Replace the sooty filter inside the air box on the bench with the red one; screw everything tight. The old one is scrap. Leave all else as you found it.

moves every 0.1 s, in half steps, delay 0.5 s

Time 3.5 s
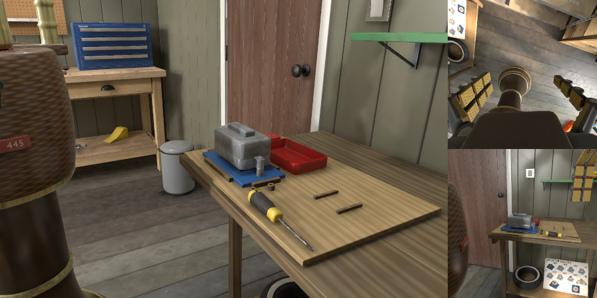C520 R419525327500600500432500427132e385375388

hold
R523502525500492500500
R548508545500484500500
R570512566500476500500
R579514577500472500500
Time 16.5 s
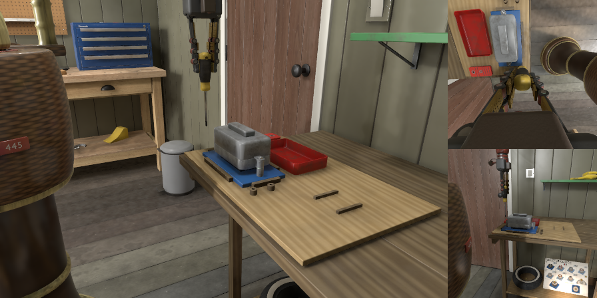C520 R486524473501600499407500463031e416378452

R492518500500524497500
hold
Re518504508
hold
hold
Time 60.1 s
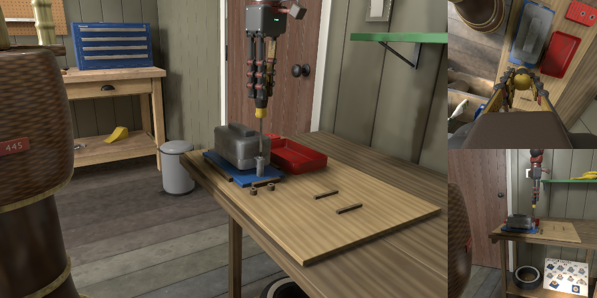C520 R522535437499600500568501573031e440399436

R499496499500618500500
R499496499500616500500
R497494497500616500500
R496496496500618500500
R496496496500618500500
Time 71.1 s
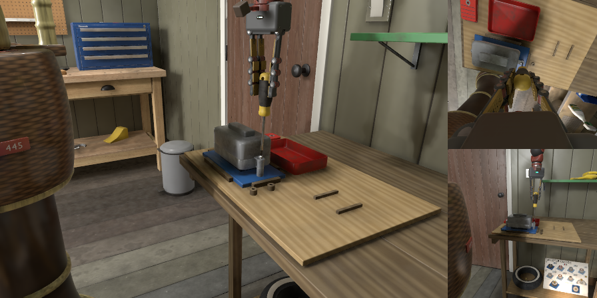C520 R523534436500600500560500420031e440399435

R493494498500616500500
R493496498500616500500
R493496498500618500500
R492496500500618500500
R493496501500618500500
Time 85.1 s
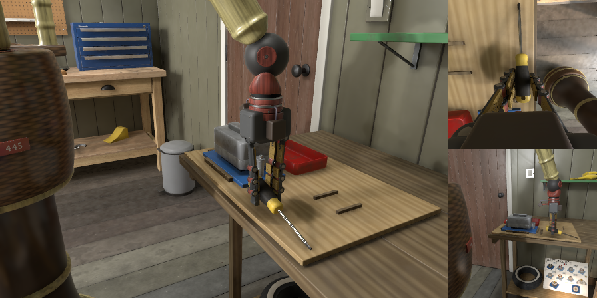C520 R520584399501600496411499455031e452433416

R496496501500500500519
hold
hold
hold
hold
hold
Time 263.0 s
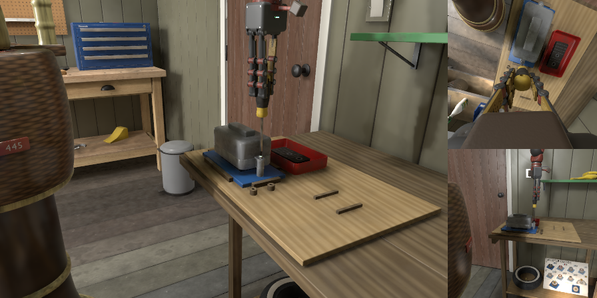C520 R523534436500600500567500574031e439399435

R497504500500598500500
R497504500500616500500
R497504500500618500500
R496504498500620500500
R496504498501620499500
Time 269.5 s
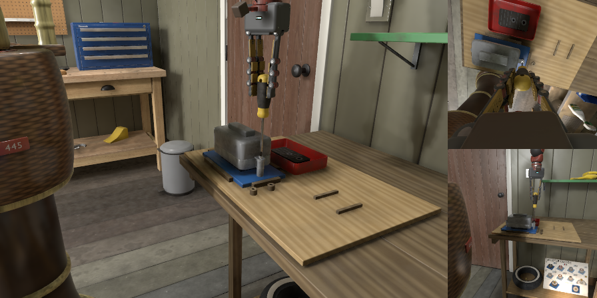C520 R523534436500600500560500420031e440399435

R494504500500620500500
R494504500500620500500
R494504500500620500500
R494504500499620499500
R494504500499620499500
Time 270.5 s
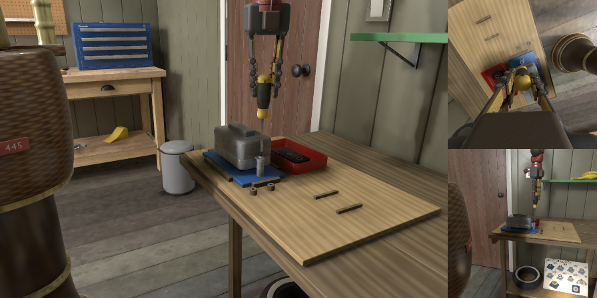C520 R522534436500600500400500497031e440399435

R494486500499458499500
R494492500499410499500
R494498500500388500500
R497498500500382500500
R499496499501382499500
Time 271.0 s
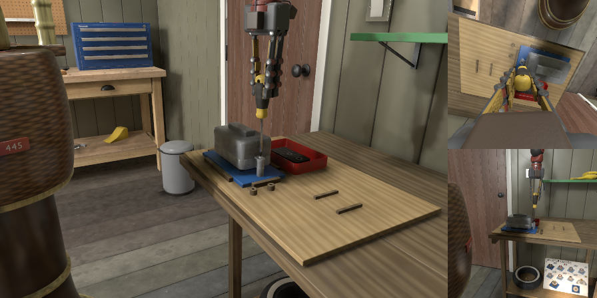C520 R522534436500600500431500572031e440399435

R497496497500384500500
R496494498500384500500
R497496500500382500500
R497496500500382500500
R497496500500382500500
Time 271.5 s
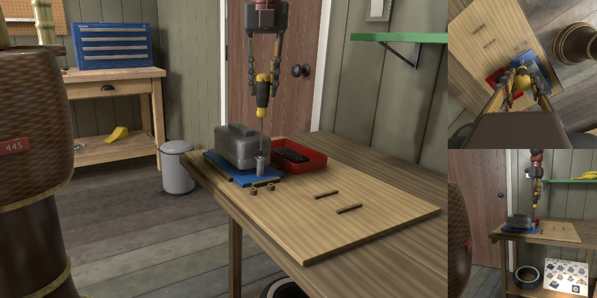C520 R522534436500600500400500493031e439398435

R499496499501382499500
R499496499500384497500
R497496500499384499500
R496494501499382499500
R497494500500382500500
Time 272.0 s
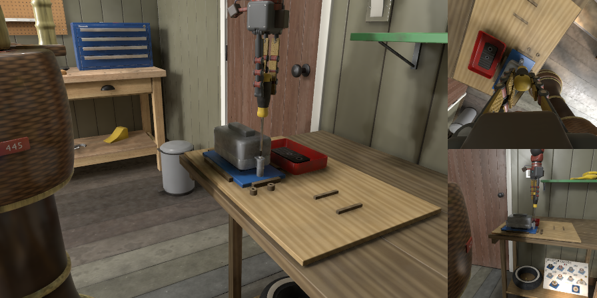C520 R522534436500600500460500408031e439398435

R497496500500382500500
R499496501500382500500
R499496501501384499500
R496496501500384497500
R496496501499382499500
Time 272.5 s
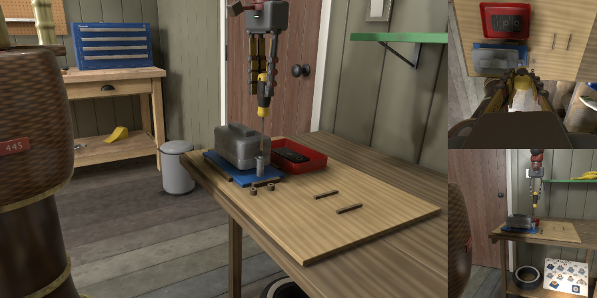C520 R522534436500600500563500422031e439398435

R496494501499382499500
R496496501500390500500
R497504500500432500500
R497508500500474500500
R497506500
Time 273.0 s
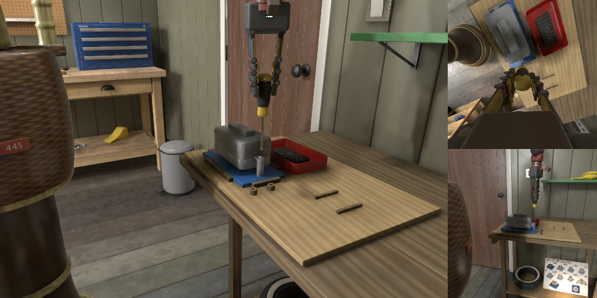C520 R523534436500600500598500520031e439398435

hold
hold
R496504498501550499500
R496504498501598499500
R497504500500618500500
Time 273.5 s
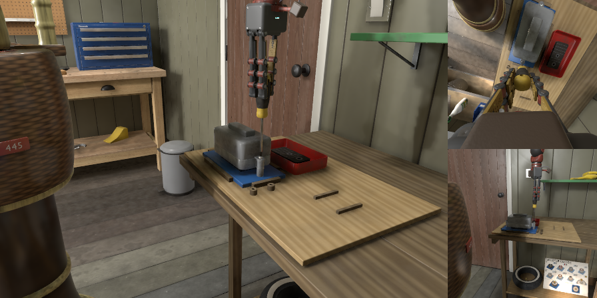C520 R523534436500600500566500575031e440399435

R497504500500620500500
R496504498500620500500
R496504498501620499500
R494504500500620497500
R494504500499620499500
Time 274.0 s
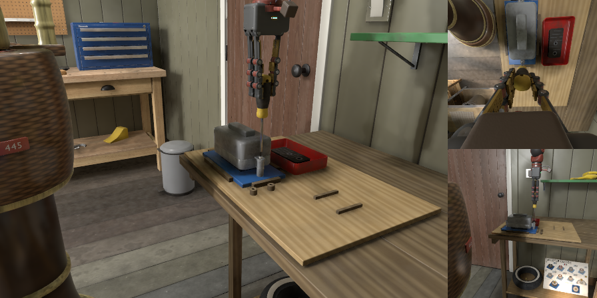C520 R523534436500600500592500538031e440399435

R496504498500620500500
R496504498501620499500
R494504500501620499500
R494504500499620499500
R494504500499620499500
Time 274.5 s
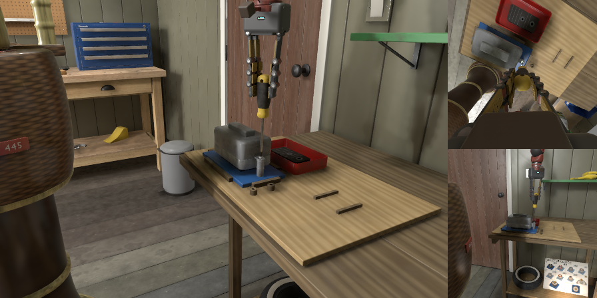C520 R523535436500600500576500436031e440399435

R494504500500620500500
R494504500500620500500
R494504500500620500500
R494504500499620499500
R494504500499620499500
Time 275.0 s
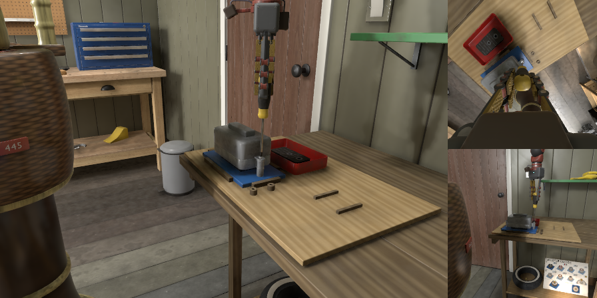C520 R522535436500600500478500402031e440399435

R494504500500620500500
R494504500500620500500
R496504501500618500500
R496502501500610500500
R496494501500572500500
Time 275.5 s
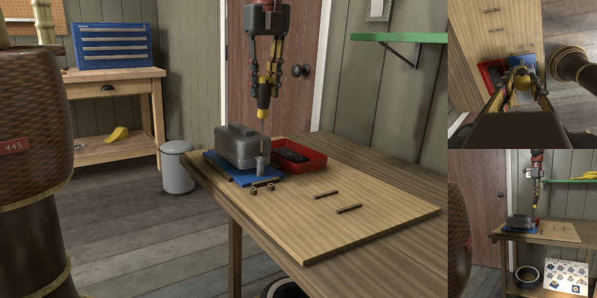C520 R522535436500600500403500475031e440399435

R494486500500520500500
R494486500499458499500
R494492500499410499500
R494496500500388500500
R496498498500382500500
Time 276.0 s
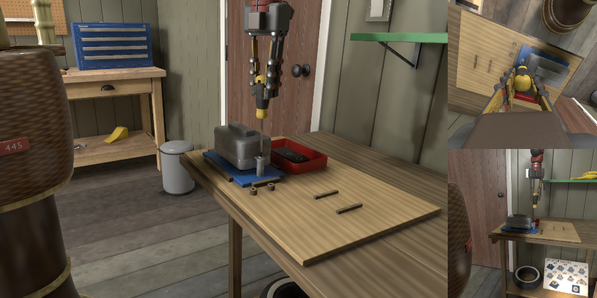C520 R522535436500600500428500570031e440399435

R499498499501382499500
R497496497500384500500
R497494497500384500500
R497496500500382500500
R497496500500382500500
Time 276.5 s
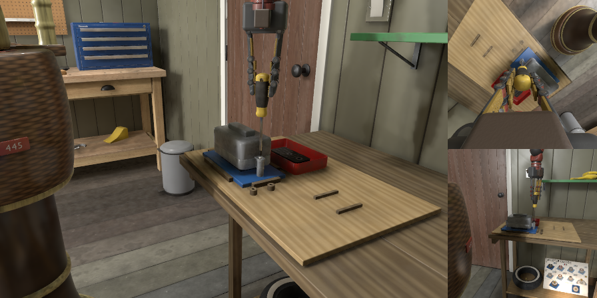C520 R522534436500600500401500515031e439398435

R497496500499382499500
R497496500500382497500
R497496500500382500500
R497494500500384500500
R499496501500384500500
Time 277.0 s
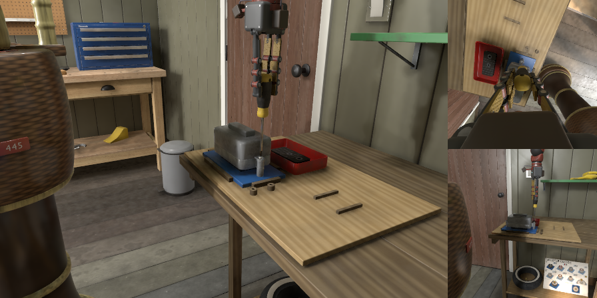C520 R522534436500600500441500419031e439398435

R497496500500382500500
R497496500499382499500
R497494500500382497500
R496496501501382499500
R496496501500384500500
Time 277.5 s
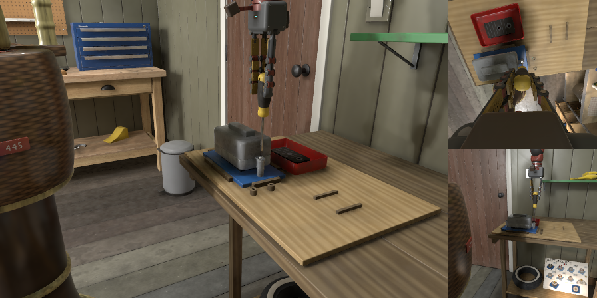C520 R523534436500600500544500410031e439398435

R497496500500384500500
R499494501500382500500
R496496501500390497500
R496504501500430497500
R494508500
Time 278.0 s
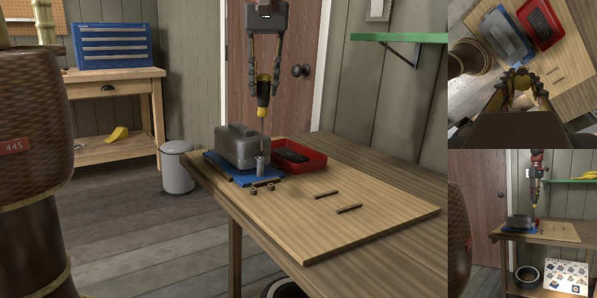C520 R522534436500600500600500498031e439398435

R497506500
hold
R497504500500500500500
hold
R496504501500510500500
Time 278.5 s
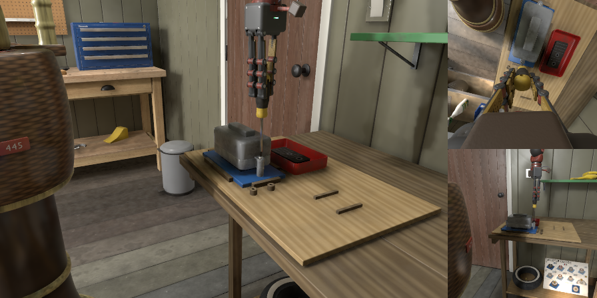C520 R522535436500600500567500574031e439399435

R494504500500550500500
R496504498501592499500
R496504498501614499500
R497504500500620500500
R497504500500620500500
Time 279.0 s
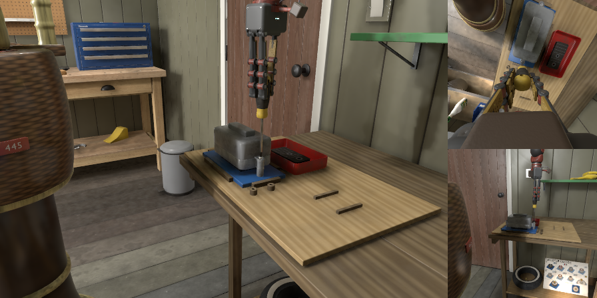C520 R523535436500600500567500574031e440399435

R496504498500620500500
R496504498501620499500
R496504498501620499500
R494504500500620500500
R494504500499620499500
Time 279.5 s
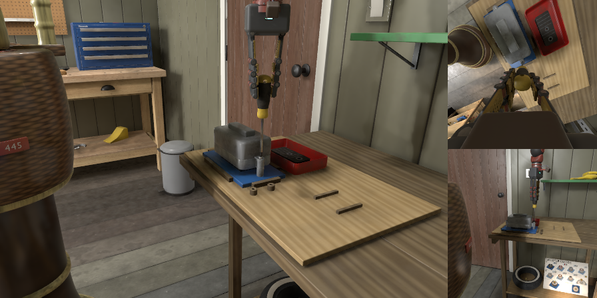C520 R523535436500600500600500495031e440400435

R494504500499620499500
R496504498500620500500
R496504498501620499500
R494504500499620499500
R494504500499620499500
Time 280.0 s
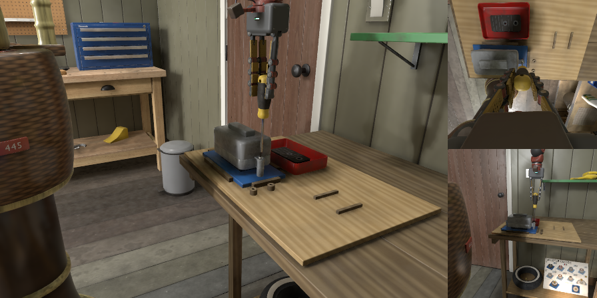C520 R523535436499600500542500409031e440400435

R494504500499620499500
R494504500500620500500
R494504500500620500500
R494504500500620500500
R494504500500620500500
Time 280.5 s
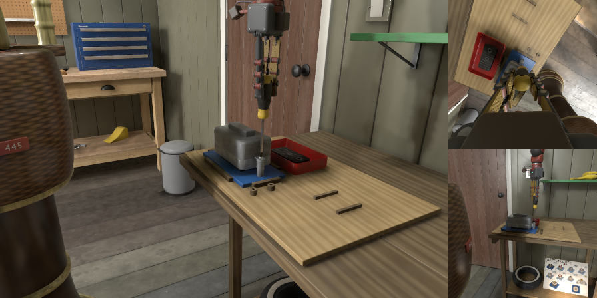C520 R522535436500600500439500421031e440399435

R496504501500620500500
R496502501500612500500
R496494501500570500500
R494486500500520500500
R494486500499458499500
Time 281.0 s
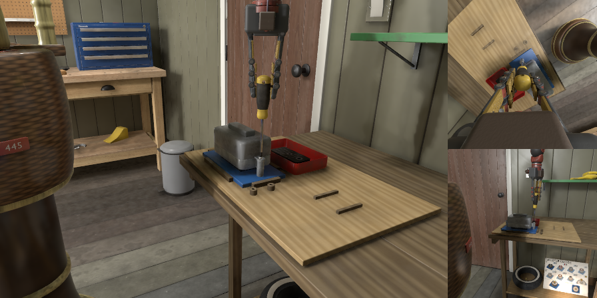C520 R522535436500600501402500518031e440399435

R494492500499408499500
R494498500500388500500
R497498500500384500500
R499496499500382500500
R497496497500382500500
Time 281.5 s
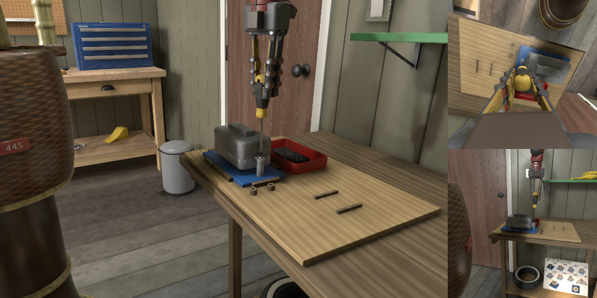C520 R522534436500600500428500569031e439399435

R496496498501384499500
R496496498501384499500
R497494500500382500500
R499494499499382499500
R499496499499382499500
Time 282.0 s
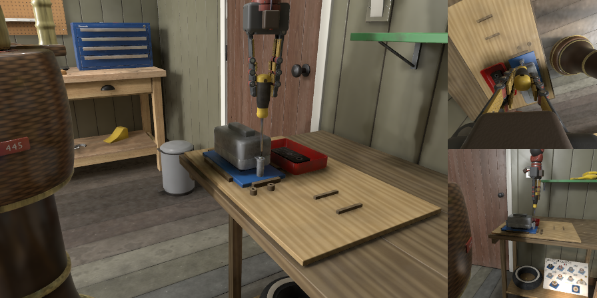C520 R522534436500600500404500472031e439398435

R497496500500382500500
R497496500500382500500
R497496500499384499500
R497496500499384499500
R497496503500382500500
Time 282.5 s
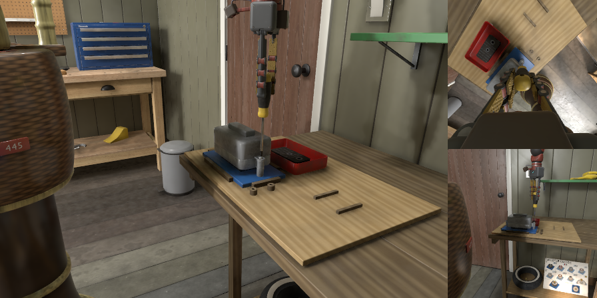C520 R522534436500600500481500402031e439398435

R497496503500382500500
R497496500501382499500
R497496500501382499500
R497496500500384500500
R496496501499384499500
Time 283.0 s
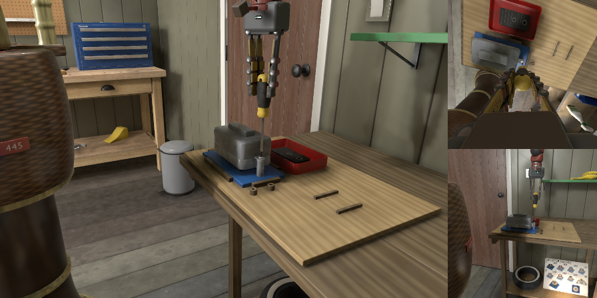C520 R523534436500600500578500438031e439399435

R496496501500390497500
R496502501501430499500
R497506500500474500500
R497506500
hold
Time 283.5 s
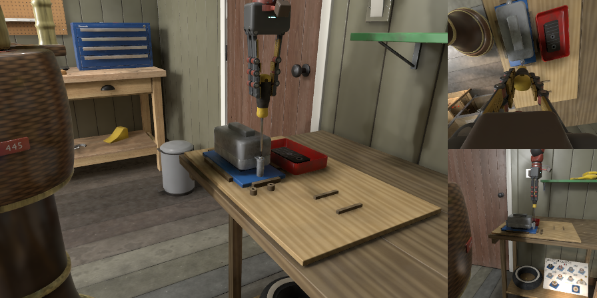C520 R523534436500600500591500540031e439399435

hold
R497506500500550500500
R497508500500598500500
R496508498500618500500
R496508498501620499500
R496508498501620499500
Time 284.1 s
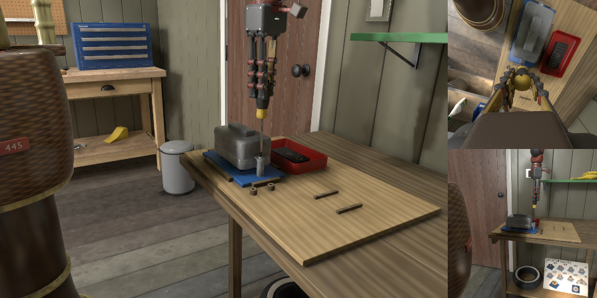C520 R523535436500600500566500575031e440399435

R494508500500620500500
R494508500500620500500
R494508500500620500500
R494508500500620500500
R494508500501620499500
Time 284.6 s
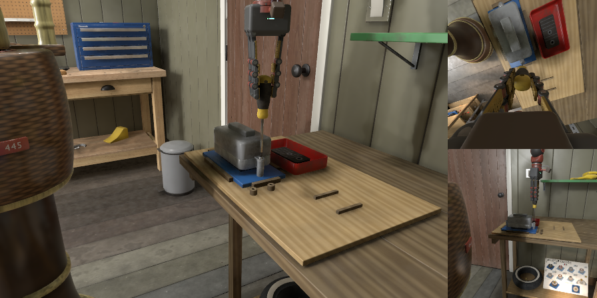C520 R523535436500600500600500506031e440400435

R494508500500620497500
R494508500499620499500
R494508500500620500500
R494508500500620500500
R493508498501620499500
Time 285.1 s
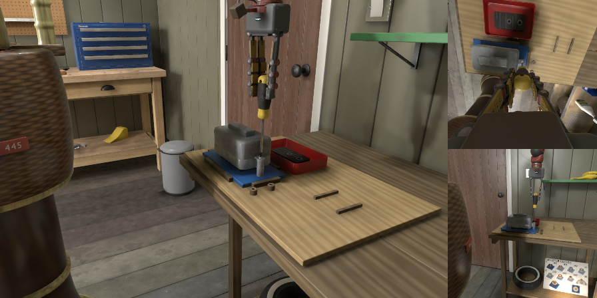C520 R523535436499600500552500414031e440400435

R493508501500616497500
R497496500500482500500
hold
hold
hold
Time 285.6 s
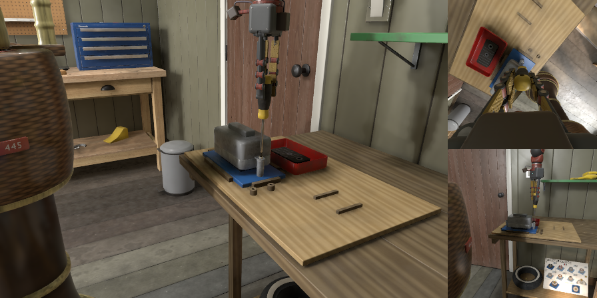C520 R523535436499600500448500414031e440400435

hold
R492498500500510497500
R492500500500520497500
R494502500499526499500
R494502500500528500500
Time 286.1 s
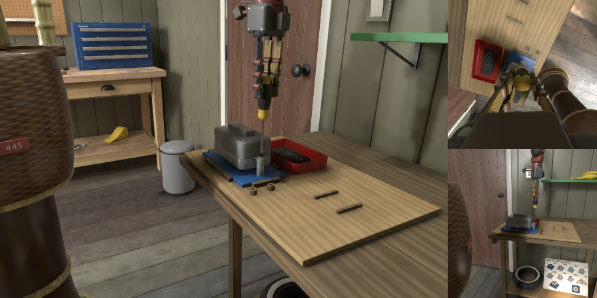C520 R523535436499600500437499422031e440400435

R497502500500528500500
R496502498500528500500
R497496500500494500500
hold
hold
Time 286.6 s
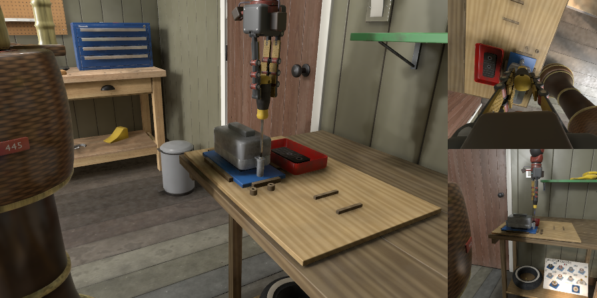C520 R522535436501600500428501430031e439399435

hold
hold
R496478498499502499507
R497464494496502498500
R502466466488506492500
